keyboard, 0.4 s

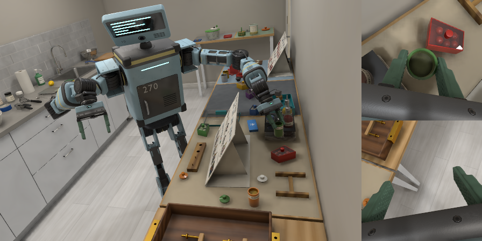R -433 484 958, 16 77 -62, -96 -1 -26, 90. L 359 699 1168, 26 78 -58, -92 1 -40, 41. Base. Camera 1682, -8 45 89, 98 17 0

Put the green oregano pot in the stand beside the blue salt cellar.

L> a12 r66 w35 q6 x6
